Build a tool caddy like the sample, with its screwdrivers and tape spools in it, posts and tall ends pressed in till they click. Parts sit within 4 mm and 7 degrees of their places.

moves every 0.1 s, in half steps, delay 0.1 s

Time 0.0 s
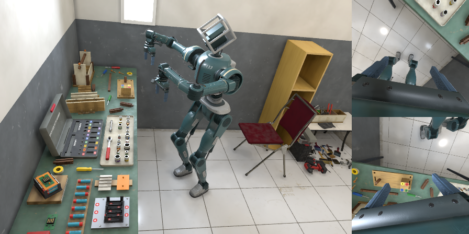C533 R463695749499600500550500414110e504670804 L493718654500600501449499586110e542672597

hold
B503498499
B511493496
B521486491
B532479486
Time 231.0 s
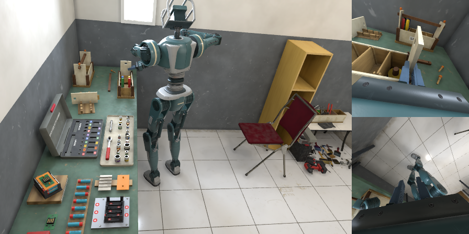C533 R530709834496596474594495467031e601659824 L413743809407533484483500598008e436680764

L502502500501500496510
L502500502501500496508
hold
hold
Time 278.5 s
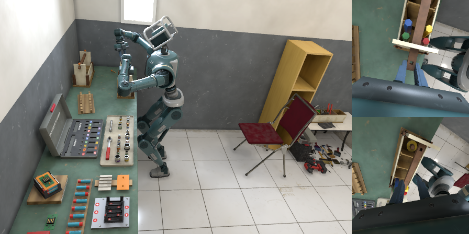C533 R407710784522596484574495567031e424684856 L421730726496596526599500517020e430702641

L497500509
hold
L500498500
hold
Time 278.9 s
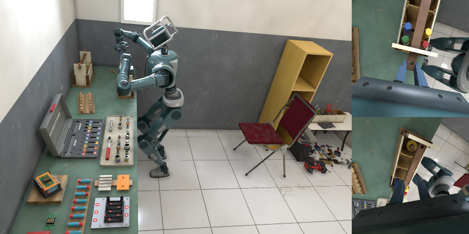C533 R407710784522596484574495567031e424684856 L421730727496596526599500517020e429701642

L500500502
L498500513
L496500523
L496500525
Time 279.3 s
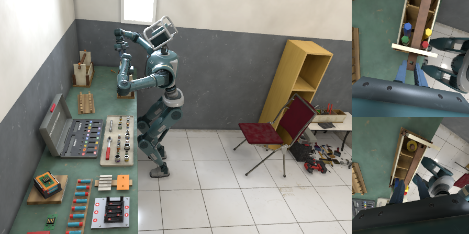C533 R407710784522596484574495567031e424684856 L421730729496596526599500517020e428701644

L498500521
L498500513
L497498509
hold
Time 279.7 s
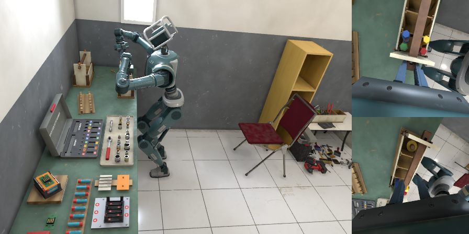C533 R407710784522596484574495567031e424684856 L420730733496596526599500517020e426701647

hold
hold
L500500500500500500511
hold
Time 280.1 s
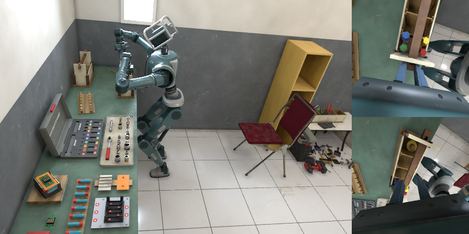C533 R407710784522596484574495567031e424684856 L420730733496597526599500517021e426701647

hold
hold
hold
hold
R496490513500496500497 L502486498
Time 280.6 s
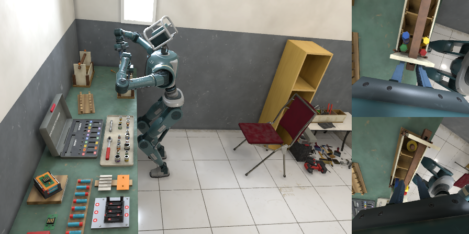C533 R407710784522596484574495567031e424684856 L420730733496596526599500517031e426701647

R490482532498492498500 L501468494
R477482565496488499500 L501448486
R468492591496484499500 L501440473
R464504606496482499500 L498450443
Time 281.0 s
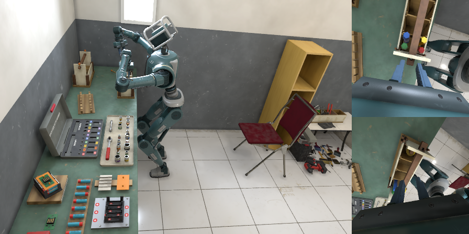C533 R403707797523596484568496573028e428686861 L421721730496596526599500517031e427696646

R465514608498484498500e549500534 L497468415
R464526606498486500500e550492532 L498480399
R464534604498486500500e545494526 L499486394
R465548600498486500500e532504519 L498490397
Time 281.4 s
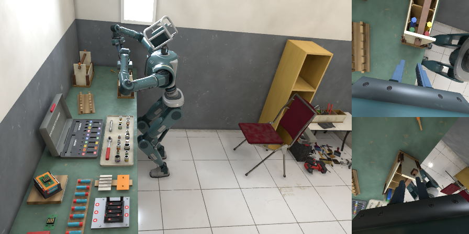C533 R395711819526595484559498580028e438686867 L420715710495596526599500517031e439696631

R466556595498486500500e523514514 L497490395
R469566589498488500500e516520511 L496484397
R472578584498488500500 L497480405
R477588573498488500500 L498478433
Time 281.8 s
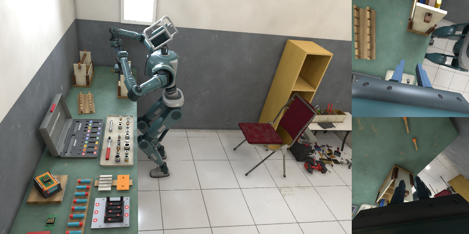C533 R389725837528595484552500586028e442690870 L419712689495596526599500517031e455698619

R479596563498488500500 L499478462e530484485
R483602550498490500500 L499486484
R487606541500490500500
R491608528500492500500 L500500500
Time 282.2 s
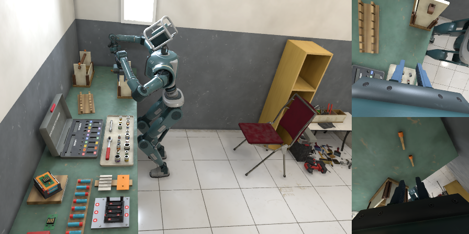C533 R385746849529594485545501589028e442695871 L419709684495596526599500517031e459696617

R495606517
R497584509
R499558504
R500528500
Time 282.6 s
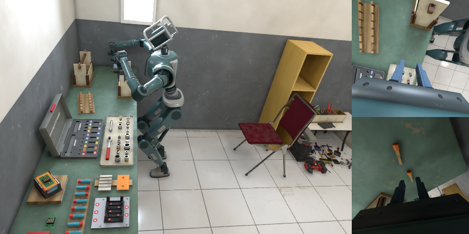C533 R384763851530594485544501590028e441698870 L419709684495597526599500517031e459696617

hold
R500500500
hold
hold
R500500500500498500500
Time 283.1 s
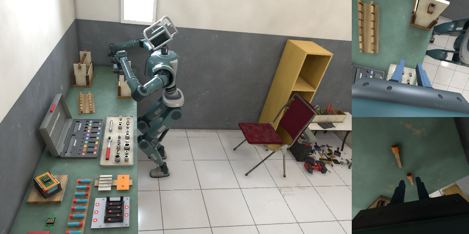C533 R384765851529594485544501590028e441699870 L419709684495597526599500517031e459696617

R502504498e498496500
R503514495500498500500e496494501
R503524495500498500500
R506532497
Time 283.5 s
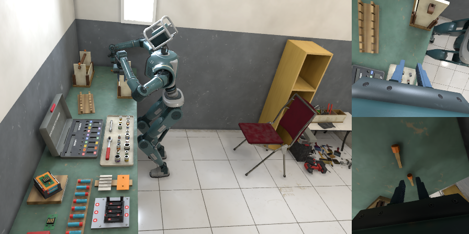C533 R385767851529594486542500591028e440698869 L419709684495597526599500517031e459696617

R506532497
R504528497
R502520498
R502510500
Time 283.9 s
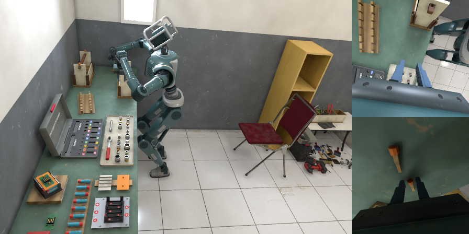C533 R386773850530594486542500591028e440699869 L419709684495597526599500517031e459696617

hold
hold
R500500500500500500472
hold
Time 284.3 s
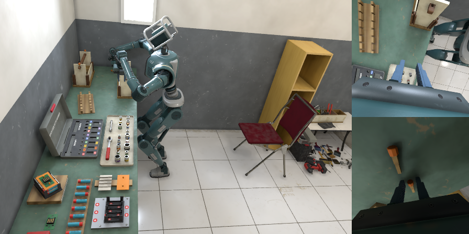C533 R386774850530594486542500591023e440700869 L419709684495597526599500517031e459696617

hold
hold
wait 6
R500498500
hold
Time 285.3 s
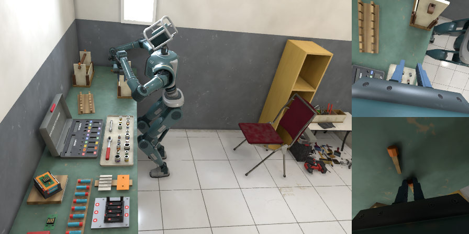C533 R386774850530594486542500591014e440700869 L419709684495597526599500517031e459696617

hold
hold
R500482500
R500460500
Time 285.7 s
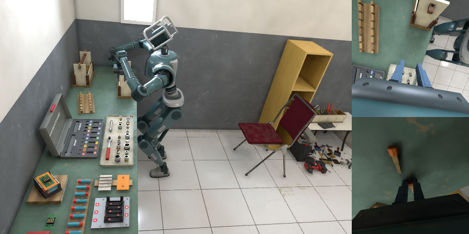C533 R386772850530594486542500591014e440699869 L419709684495597526599500517031e459696617

R500432498498498502500
R501410494498496502500
R503396485495492507500
R506392477492486510500
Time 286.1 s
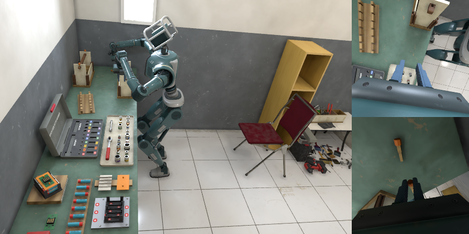C533 R386755849527595485539503592014e444696871 L419709684495597526599500517031e459696617

R507398468486480515500
R507406462483474519500
R510416455482472522500
R511422449482472522500
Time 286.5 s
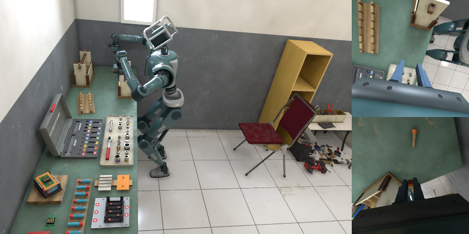C533 R388735841517596479521518596014e449694873 L419709684495597526599500517031e459696617

R512430443483472521500
R513434439483472521500
R515440436482472522500
R516444432482472522500
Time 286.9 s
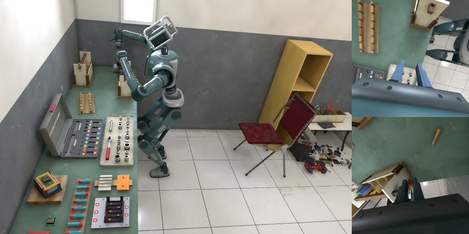C533 R391721829507595470498530595014e451693874 L419709684495597526599500517031e459696617

R518448428482472522500
R519450423482474522500
R520454421482474522500
R520458419482472522500
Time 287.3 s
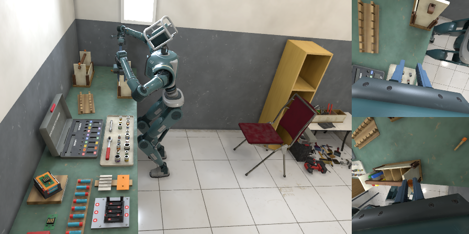C533 R395710813499591459474540588014e451692874 L419709684495597526599500517031e459696617

R522464419482472522500e497486496
R524468417482472522500
R524470417482472524500
R523474415482472524500
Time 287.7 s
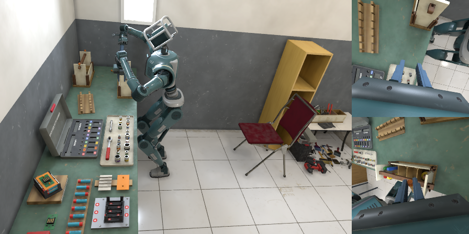C533 R400703796494585447450544575014e449690873 L419709684495597526599500517031e459696617

R523476415482472522500
R524480417482472522500
R524484417482472522500
R524486418482472522500
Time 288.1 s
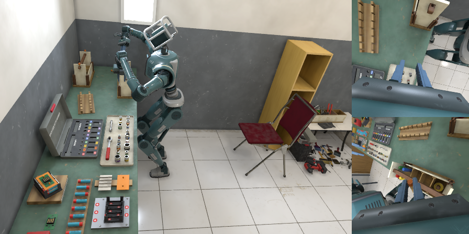C533 R405699778493576435429542557014e445688871 L419709684495597526599500517031e459696617

R524490420482472522500
R524492420482472522500
R523494425482472524500e473490485
R521498427482472524500
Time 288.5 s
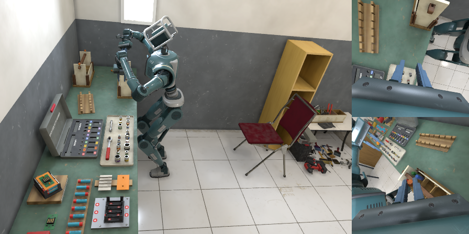C533 R410697761496566425413535536014e438686867 L419709684495597526599500517031e459696617

R522500431482472522500
R521502435482472522500
R520506442482474522500
R519508446482474524500
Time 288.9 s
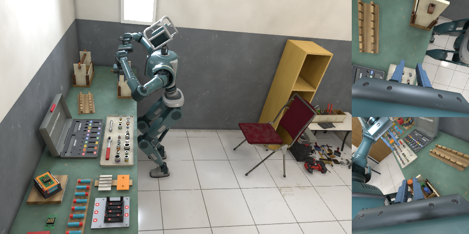C533 R414697748501556417404523514014e431686863 L419709684495597526599500517031e459696617

R517510450482472524500
R516514454482472522500
R517522456483472521500
R515528461483474521500
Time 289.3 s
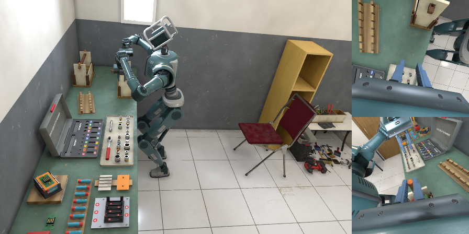C533 R418700738510546412401507492014e424691858 L419709684495597526599500517031e459696617

R510536474488484514500
R504538489495494505500
R504524497
R500508500
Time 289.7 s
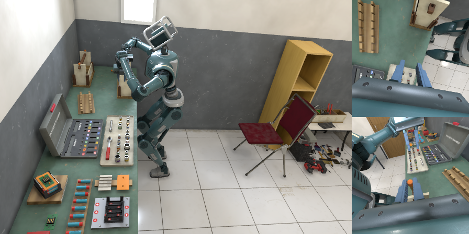C533 R419707734514542410401500484014e422696856 L419709684495597526599500517031e459696617

hold
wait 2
R500510500504498501500e498494498
R500522498507498503500e495492495
R500526498
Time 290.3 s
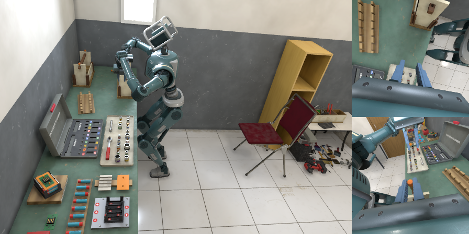C533 R419708734515544411401500484014e421695856 L419709684495597526599500517031e459696617

R502526500
R500520500
R500514500
R500508500
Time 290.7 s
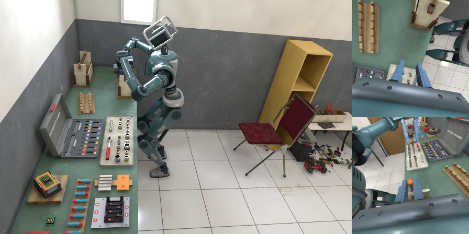C533 R419713734514545412401500484014e421696856 L419709684495597526599500517031e459696617

R500508500
R500508500
R500508500
R500506500
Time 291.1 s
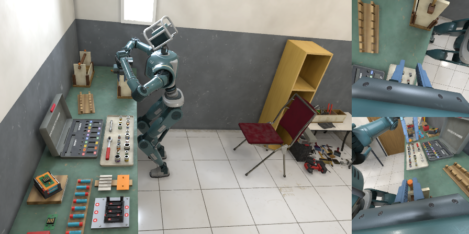C533 R419715734514545412401500484014e422697856 L419709684495597526599500517031e459696617

R500508500
hold
hold
hold
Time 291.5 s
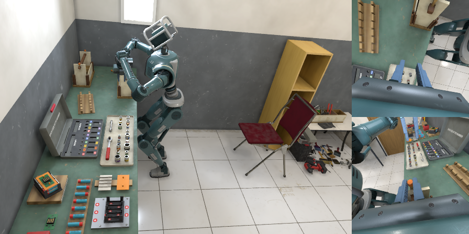C533 R419716734514545412401500484014e421697856 L419709684495597526599500517031e459696617

R500500500
R500502498
R502506498
R502506498
R500508498
R500510500
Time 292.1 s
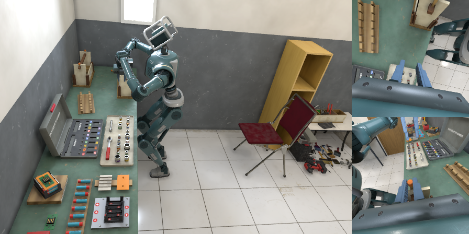C533 R419717733514545412401500484014e421698856 L419709684495597526599500517031e459696617

R500512500
R500512502
R500512502
R498512502
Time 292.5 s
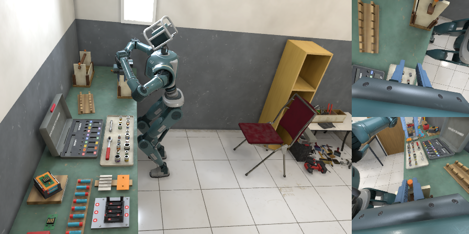C533 R419719733514545412401500484014e421699856 L419709684495597526599500517031e459696617

R500510500
R500508500
R500506500
hold
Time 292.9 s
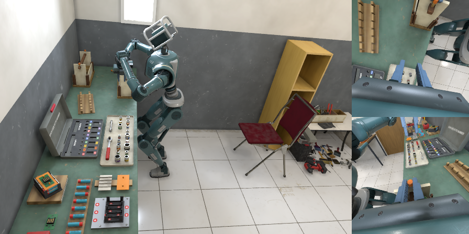C533 R419721733514545412401500484014e422700856 L419709684495597526599500517031e459696617

hold
R500502500502502500511
hold
hold
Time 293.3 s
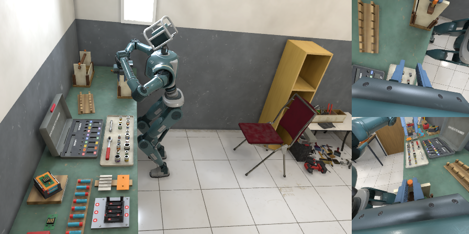C533 R419721733514545412401500485023e421699856 L419709684495597526599500517031e459696617

hold
hold
hold
R498486511
R496472521
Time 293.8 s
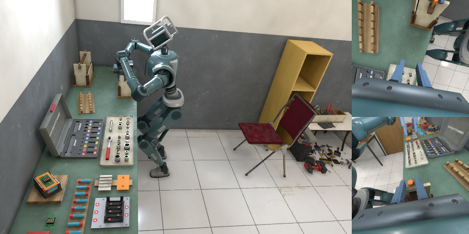C533 R419721734514545412401500485025e422699856 L419709684495596526599500517031e459696617

R492460534501504496500
R487460541504510491503
R482474546510518486500
R478494547513524481500
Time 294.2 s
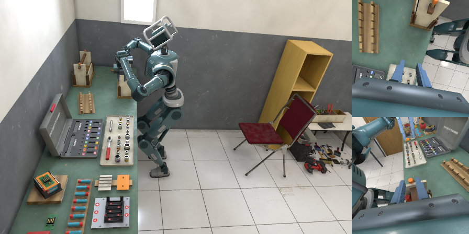C533 R417713742510548413401506492028e429696862 L419709684495596526599500517031e459696617

R478506547514528477500
R476510547514528477500
R474510549516528477500
R471512554516528477500
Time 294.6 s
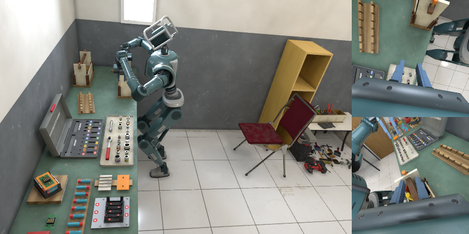C533 R412715752502556417403522513028e436695867 L419709684495596526599500517031e459696617

R470514560514528477500
R469516565515528479500
R467518567517528479500
R466520569516528477500
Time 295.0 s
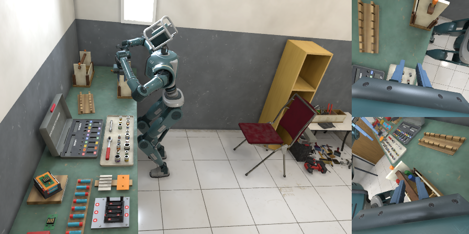C533 R405718765495564424413535535028e444695871 L419709684495596526599500517031e459696617

R466522571516528477500
R465522575516528477500
R463524578517528479500
R463526578515528479500
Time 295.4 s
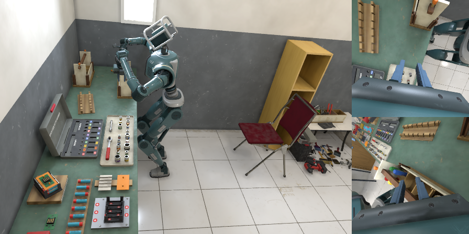C533 R398723781492573433429543556028e450695874 L419709684495596526599500517031e459696617

R463526580514528477500
R462528582516528477500
R462528582516528477500
R462530580517528479500
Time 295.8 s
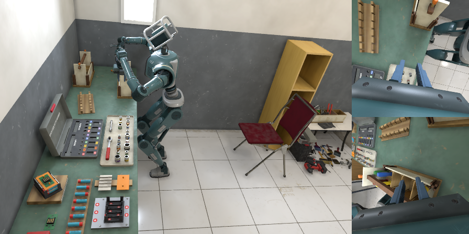C533 R390728798492581442450547573028e453696875 L419709684495596526599500517031e459696617

R463530580517528479500
R463532580517528479500
R465532579516528477500e489496494
R467532577516528477500e484494493
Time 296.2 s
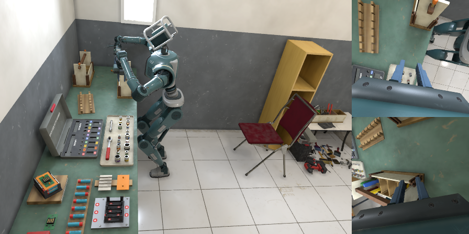C533 R382735815496588453473544586028e451696874 L419709684495596526599500517031e459695617

R467532575517528479500e478496490
R468534573517528479500e476500488
R468534571515528479500e471498487
R470534568515528479500
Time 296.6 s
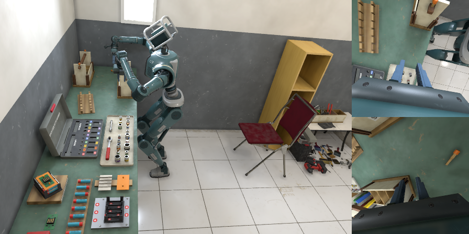C533 R376742830502593463498537593028e446696872 L419709684495597526599500517031e459695617

R473534564516528477500
R476534561516528477500
R478534557517528479500
R479534555517528479500
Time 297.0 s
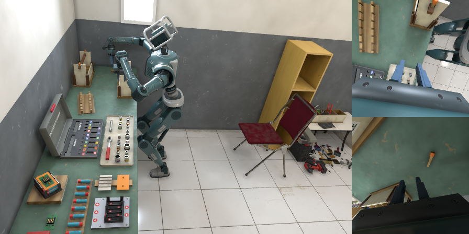C533 R370749843511595472523525594028e438696868 L419709684495597526599500517031e459695617

R482534548517528479500
R483536544516528477500
R485540539515528479500
R488544537515526479500
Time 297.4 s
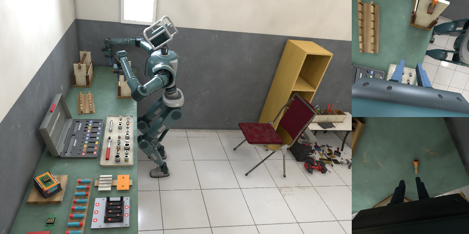C533 R367757853522595479545510589028e429697862 L419709684495597526599500517031e459695617

R493544528512520486500
R495540515507510493500
R497524507504504497500
hold
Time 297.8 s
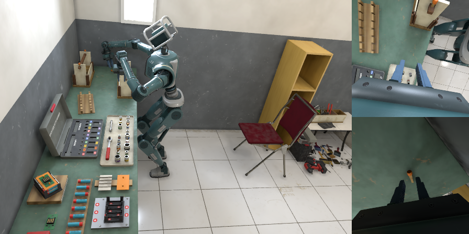C533 R365764857527594482554501584028e424700858 L419709684495597526599500517031e459695617

R500500500
hold
R500502500
R502510498500498500500
R505520495
